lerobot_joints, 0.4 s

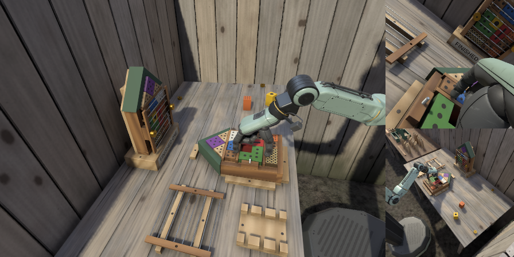R joints -45 4 108 -10 -77 17, 460 358 96, -1 1 -100, 89 46 0, 57, tips 19 4 149, 19 109 150, 8 52 89, -14 48 80. Torso joints 761. Base. Camera 168 874 637, 60 -53 -59, -71 -70 -10
{"j1.pos": -45.0, "j2.pos": 4.2, "j3.pos": 107.9, "j4.pos": -10.0, "j5.pos": -76.5, "j6.pos": 16.9, "grip.pos": 50, "thumb_x.pos": 19.1, "thumb_y.pos": 4.0, "thumb_z.pos": 148.8, "index_x.pos": 19.3, "index_y.pos": 108.6, "index_z.pos": 150.0, "middle_x.pos": 8.0, "middle_y.pos": 52.4, "middle_z.pos": 89.5, "ring_x.pos": -13.6, "ring_y.pos": 48.4, "ring_z.pos": 79.6, "t1.pos": 760.7, "forward.pos": 0.0, "left.pos": 0.0, "turn_left.pos": 0.0}

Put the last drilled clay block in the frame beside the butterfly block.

{"j1.pos": -45.0, "j2.pos": 4.1, "j3.pos": 107.6, "j4.pos": -10.0, "j5.pos": -76.2, "j6.pos": 17.0, "grip.pos": 50, "thumb_x.pos": 19.1, "thumb_y.pos": 4.5, "thumb_z.pos": 148.8, "index_x.pos": 19.3, "index_y.pos": 108.2, "index_z.pos": 150.0, "middle_x.pos": 8.0, "middle_y.pos": 52.3, "middle_z.pos": 89.7, "ring_x.pos": -13.7, "ring_y.pos": 49.0, "ring_z.pos": 79.3, "t1.pos": 787.3, "forward.pos": 0.0, "left.pos": 0.0, "turn_left.pos": 0.0}
